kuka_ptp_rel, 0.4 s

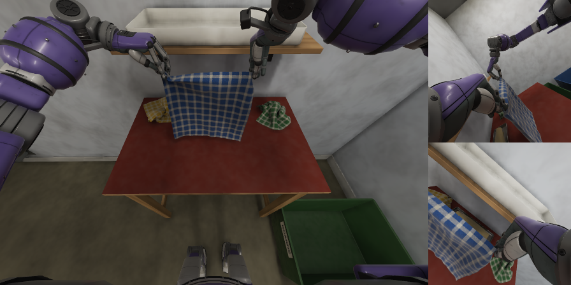R joints 111 41 -89 104 65 -79 61, 527 -124 334, 0 -5 -100, 100 5 -1, 0, tips 14 42 124, 21 50 125, 3 47 125, -13 47 121. L joints 81 40 -48 63 125 -86 -69, 527 154 334, 0 -48 -88, 0 88 -48, 0, tips 14 -49 123, 26 -46 124, 4 -51 127, -13 -47 122. Torso joints 522. Base. Head 0 54. Camera 97 0 568, 58 0 -81, 0 -100 0

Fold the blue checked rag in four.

R: PTP_REL {A1 -0.24, A2 -0.72, A3 0.09, A4 -2.11, A5 0.04, A6 0.58, A7 -1.29}
L: PTP_REL {A1 1.40, A2 -2.02, A3 -0.23, A4 -4.26, A5 -0.68, A6 -1.39, A7 -1.51}
SET_base({forward -10.2, left 0.3, turn_left -0.03})
